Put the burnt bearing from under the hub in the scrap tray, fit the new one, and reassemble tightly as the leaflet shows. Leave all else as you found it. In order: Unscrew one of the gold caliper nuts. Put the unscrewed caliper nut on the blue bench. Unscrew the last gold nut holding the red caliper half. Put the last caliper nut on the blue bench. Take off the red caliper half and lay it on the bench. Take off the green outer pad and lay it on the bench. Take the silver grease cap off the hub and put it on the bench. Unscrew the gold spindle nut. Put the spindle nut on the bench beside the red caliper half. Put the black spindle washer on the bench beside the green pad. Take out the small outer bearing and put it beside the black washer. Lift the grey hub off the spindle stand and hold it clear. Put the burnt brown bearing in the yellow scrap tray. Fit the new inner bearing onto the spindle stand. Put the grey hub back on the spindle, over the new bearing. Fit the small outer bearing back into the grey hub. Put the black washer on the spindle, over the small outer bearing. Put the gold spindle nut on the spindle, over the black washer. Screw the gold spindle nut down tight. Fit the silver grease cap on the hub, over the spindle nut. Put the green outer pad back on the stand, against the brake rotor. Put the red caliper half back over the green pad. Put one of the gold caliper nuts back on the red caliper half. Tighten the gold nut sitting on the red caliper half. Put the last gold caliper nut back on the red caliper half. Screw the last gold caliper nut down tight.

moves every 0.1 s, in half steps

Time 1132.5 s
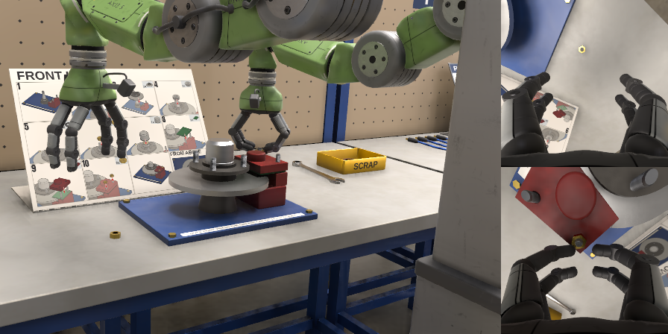C514 R504562551501600500401501517022t518480630i518518630m482519630r482481630e557506496 L430552484500600500456500410106t519561647i518440647m482439647r482561647e485495430

R484498462i500501500
R498500460
R509498470t500505498
R522498488t500504499e517502489
R532500507t500501500
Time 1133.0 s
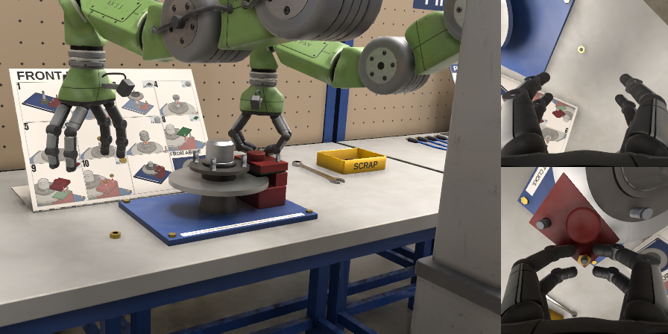C514 R505562545500600500401500517021t518482630i518519630m482519630r482481630e560508491 L430552484500600500456500410106t519561647i518440647m482439647r482561647e485495430

R530500524
R522500535
R508498537
R494500527i500494498
R479498507
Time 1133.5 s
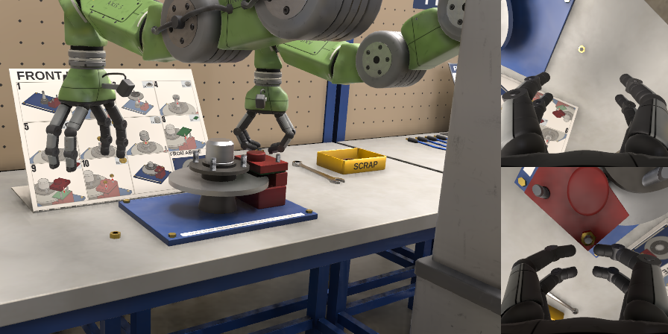C514 R507562552501600499401501517022t518481630i518519630m482519630r482481630e559506495 L430552484500600500456500410106t519561647i518440647m482439647r482561647e485495430

R472498488i500499500
R475498471
R484498462
R496498460
R509498468
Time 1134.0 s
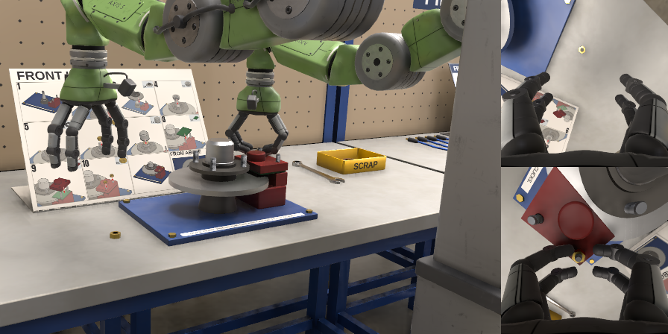C514 R503562545500600500401500517023t518480631i518519630m482519630r482481630e558506493 L431552484500600500456500410106t519561647i518440647m482439647r482561647e485495430

R522498488t500503499
R532500507t500501500
R530500526
R522500535t500499500
R508498537
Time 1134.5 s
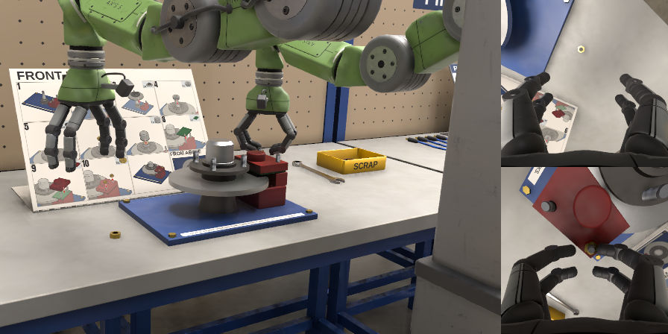C514 R508562550500600500401500517026t518481631i518523632m482519630r482481630e561507493 L430552484500600500456500410106t519561647i518440647m482439647r482561647e485495430

R494500527i500494498
R479498507
R472498490i500499499
R475498471
R484498462i500501500
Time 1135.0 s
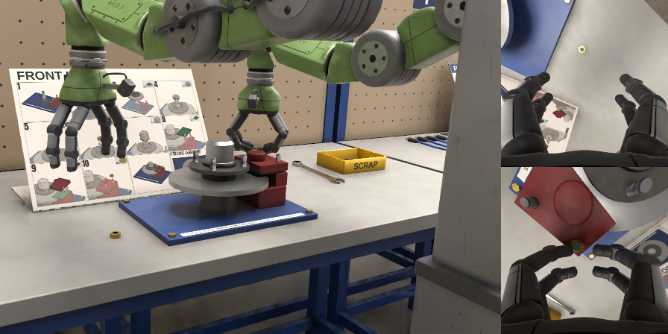C514 R503562549501600500401501517026t518477632i518519630m482519630r482481630e557505495 L430552484500600500456500410106t519561647i518440647m482439647r482561647e485495430

R498498460
R509498470t500505499
R522498488t500504499
R532500507t500501500
R530500526
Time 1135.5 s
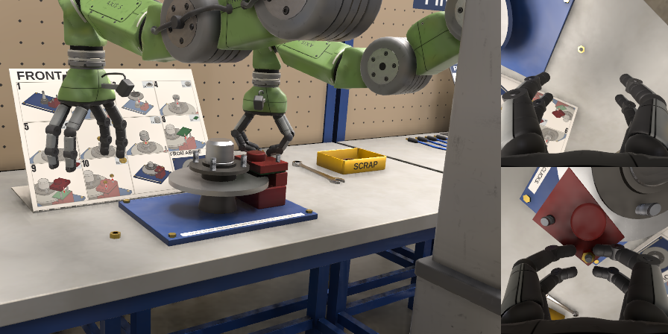C514 R507562546500600500401500517022t518482631i518520630m482519630r482481630e561508491 L430552484500600500456500410106t519561647i518440647m482439647r482561647e485495430

R522500535
R508498535i500497500
R494500527i500494499
R479498509i500495499
R472498490i500498499
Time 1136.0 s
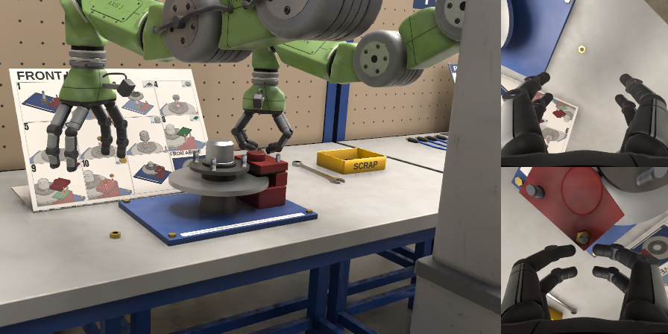C514 R505562552501600499401501517021t518481631i518518631m482519630r482481630e558505496 L430552484500600500456500410106t519561647i518440647m482439647r482561647e485495430

R475498471i500500499
R484498462i500501500
R496498460
R507498467t500505498
hold
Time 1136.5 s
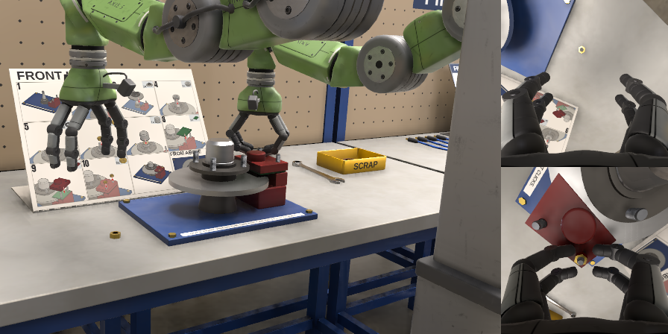C514 R503561544500600500401500517022t518481631i518519630m482519630r482481630e559507492 L430552484500600500456500410106t519561647i518440647m482439647r482561647e485495430

R505500495
R504500499t500499500
hold
hold
hold
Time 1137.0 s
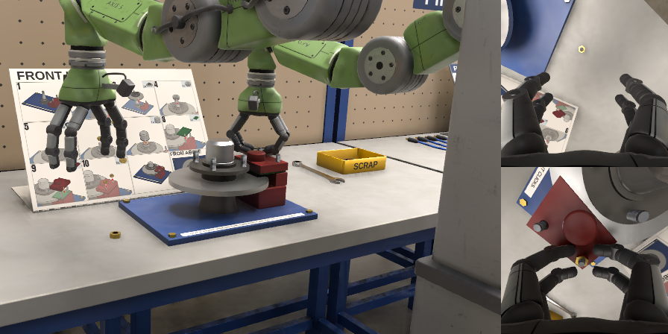C514 R504562544500600500401500517022t518481630i518519630m482519630r482481630e559508491 L430552484500600500456500410106t519561647i518440647m482439647r482561647e485495430

hold
hold
R515498506
R528498514
R530500526
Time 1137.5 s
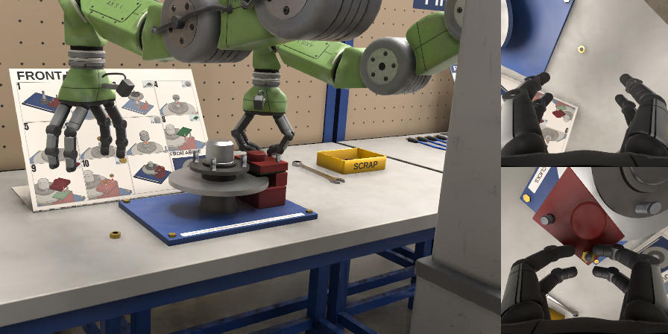C514 R507562546500600500401500517024t518480630i518520631m482519630r482481630e561508491 L430552484500600500456500410106t519561647i518440647m482439647r482561647e485495430

R521500533
R508500535
R494500527i500494498
R479498509i500495498
R472498490i500498499
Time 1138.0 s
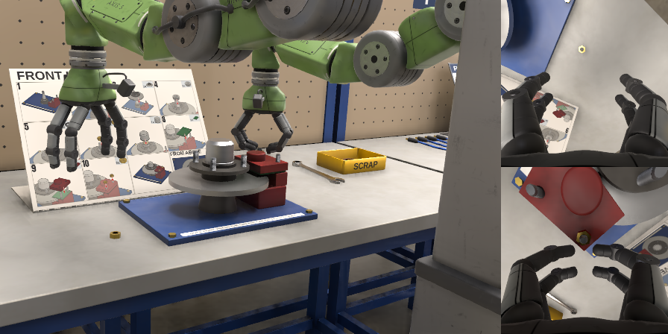C514 R505562552501600499401501517022t518480630i518518630m482519630r482481630e558505496 L430552484500600500456500410106t519561647i518440647m482439647r482561647e485495430

R475498471t500501500i500500501
R484498462
R497498458
R509498468t500505499
R522500488t500504499i500500499
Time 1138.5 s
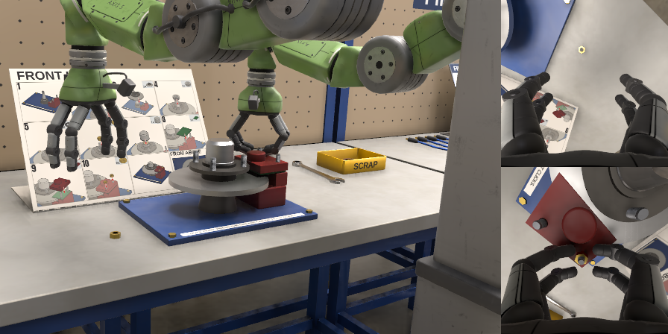C514 R504562544500600500401500516022t518481631i518519631m482519630r482481630e559507492 L430552484500600500456500410106t519561647i518440647m482439647r482561647e485495430

R532500507t500501500
R530500526t500499500
R522500535
R508500537i500497499
R494500527i500494498
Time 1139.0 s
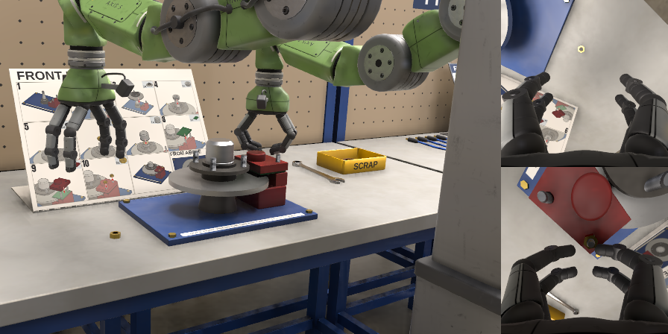C514 R508562551501600500401501517024t518481631i518521631m482519630r482481630e560507494 L430552484500600500456500410106t519561647i518440647m482439647r482561647e485495430

R479498507i500495499
R472496488i500499500
R475496471
R484498464
R496500460
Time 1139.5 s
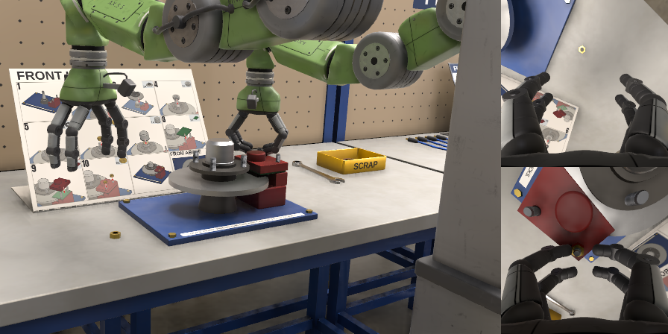C514 R503562547500600500401501517025t518477632i518519630m482519630r482481630e557506494 L431552484500600500456500410106t519561647i518440647m482439647r482561647e485495430

R509498468t500505498
R522498488t500504498
R532500509t500501499
R530500526t500500501
R521500533t500499501
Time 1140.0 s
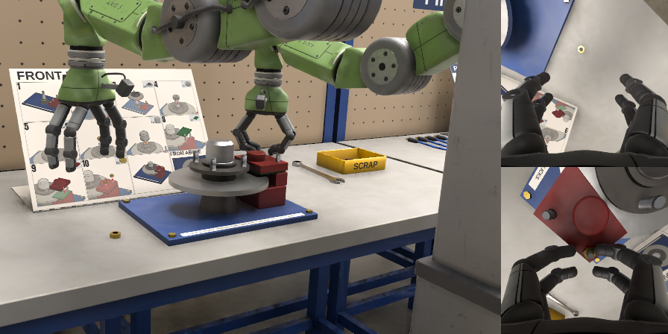C514 R507561548500600500401500517026t518481630i518523632m482519630r482481630e561508492 L430552484500600500456500410106t519561647i518440647m482439647r482561647e485495430

R508500535
R494500527i500495498
R481498509i500495499
R472498490i500499500
R475498471
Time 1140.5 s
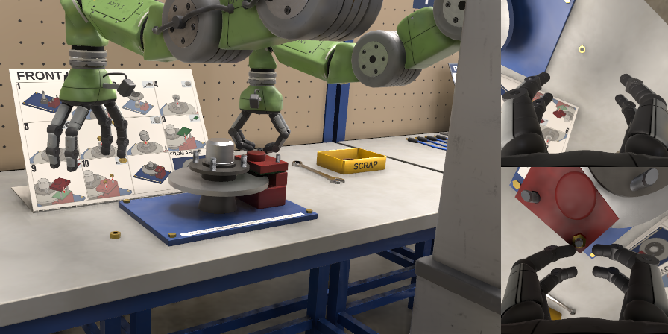C514 R504562551501600500401501517022t518480631i518518630m482519630r482481630e557505496 L430552484500600500456500410106t519561647i518440647m482439647r482561647e485495430

R484498462
R497500458
R509498468t501505498
R522498488t500504498
R532500507t500501499
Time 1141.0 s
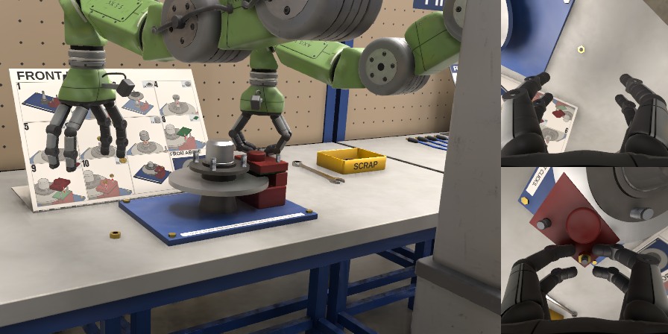C514 R505562545500600500401500517021t518482630i518519631m482519630r482481630e560508491 L430552484500600500456500410106t519561647i518440647m482439647r482561647e485495430

R528500524
R522500535
R510500539t500499501
R497502531i500494498
R495498517
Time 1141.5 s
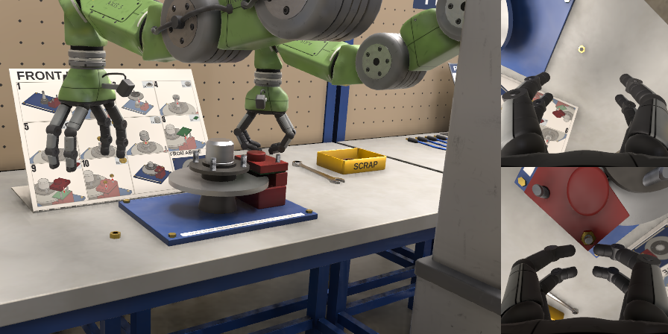C514 R507562553500600499401501517022t518481631i518519631m482519630r482481630e559506496 L430552484500600500456500410106t519561647i518440647m482439647r482561647e485495430

R499496504i500499499
hold
Ri500501501
hold
hold
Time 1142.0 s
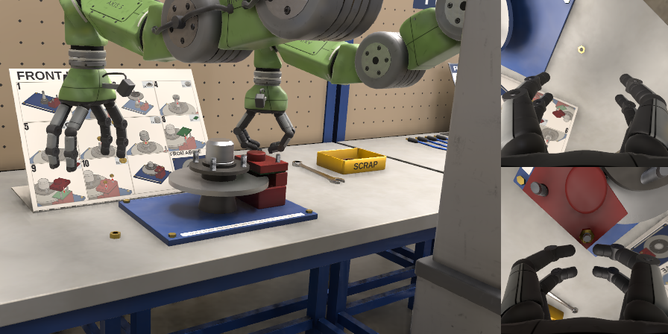C514 R507561553500600500401500517023t518481631i518519631m482519630r482481630e559506496 L430552484500600500456500410106t519561647i518440647m482439647r482561647e485495430

hold
hold
hold
R499498494500484500500
R494498489500470500500
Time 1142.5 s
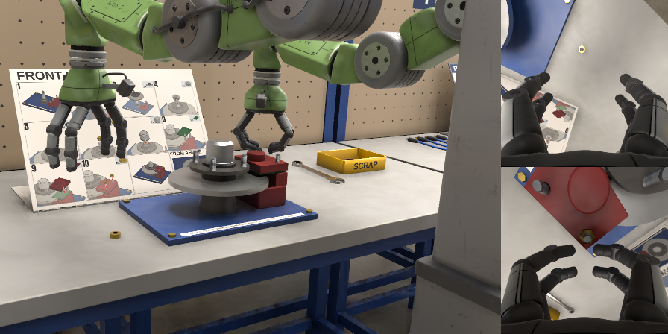C514 R506562552500600500400500509023t518481631i518519631m482519630r482481630e559506496 L430552484500600500456500410106t519561647i518440647m482439647r482561647e485495430

R492498487500462500500
R492498489500460500500e495490497
R492498489500460500500e495488497
R492498489500460500500
R492498489500460502500
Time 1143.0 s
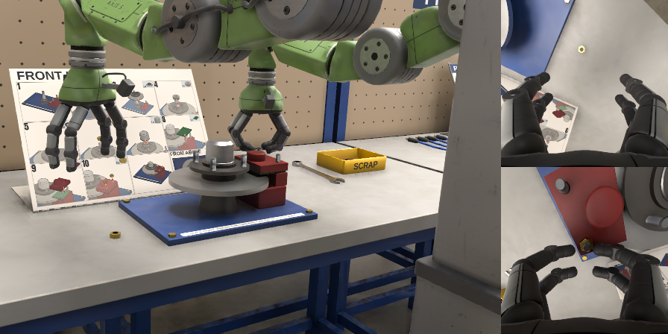C514 R504561550501600500404501473023t518481631i518519631m482519630r482481630e558504495 L430552484500600500456500410106t519561647i518440647m482439647r482561647e485495430

R494498489500462502500i500500499r500499500
R496500490500470500500
R497502492500478500500
hold
hold
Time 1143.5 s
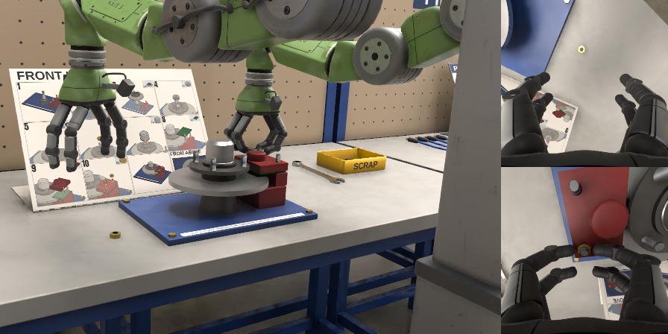C514 R502562548500600500411500454023t518481631i518519630m482519630r482480630e558504494 L430552484500600500456500410106t519561647i518440647m482439647r482561647e485495430

R502500500500500500500
hold
Rt500503500i500498501m500498501r500502501
Rt500505500i500496500m500496500r500505500
Ri500495500m500495500
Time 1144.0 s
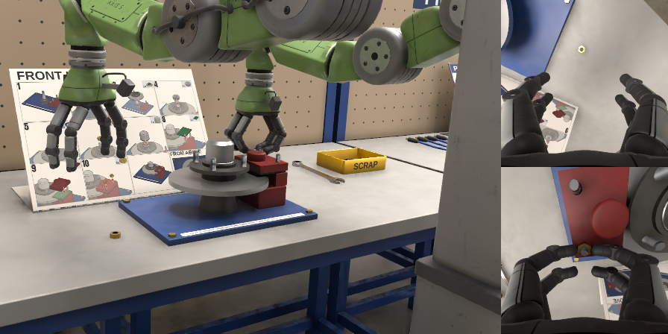C514 R502562548500600500411500454017t518484631i518517630m482517631r482483631e557504494 L430552484500600500456500410106t519561647i518440647m482439647r482561647e485495430

Rt500504500i500495500m500495500r500505500
Rt500498500i500495500m500495500r500505500
Ri500501500m500495500r500505500
Rm500495500r500505500
Rm500495500r500505500
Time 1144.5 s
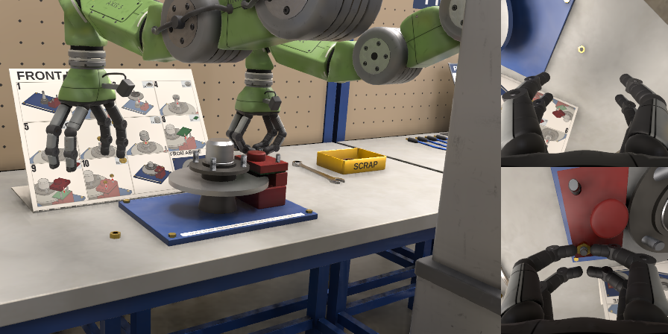C514 R502562548500600500411500454017t518483631i518516631m482510631r482490631e557504494 L430552484500600500456500410106t519561647i518440647m482439647r482561647e485495430

Rm500495500r500505500
Rm500495500r500505500
Rt500507498i500492497m500493496r500507496
Rt500517491i500477486m500480484r500520484
Rt500524483i500467473m500470470r500530470
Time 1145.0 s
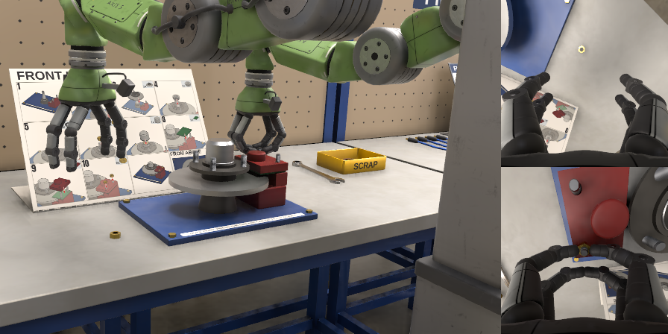C514 R502562548500600500411500454012t518486630i518514630m482505630r482494630e557504494 L430552484500600500456500410106t519561647i518440647m482439647r482561647e485495430

Rt500524481i500466470m500469468r500531468
Rt500525480i500465469m500468469r500532469
Ri500464469
hold
hold
